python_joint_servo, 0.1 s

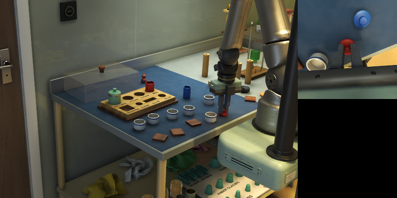R joints 18 24 -1 143 2 13 1, 333 -101 25, 0 0 -100, -39 -92 0, 12. Torso joints 474. Camera -627 1219 738, 66 -64 -39, -68 -73 3
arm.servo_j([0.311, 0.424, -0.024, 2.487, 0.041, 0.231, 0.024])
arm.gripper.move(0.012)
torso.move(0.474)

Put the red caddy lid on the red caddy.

arm.servo_j([0.293, 0.383, -0.031, 2.476, 0.039, 0.282, 0.037])
arm.gripper.move(0.000)
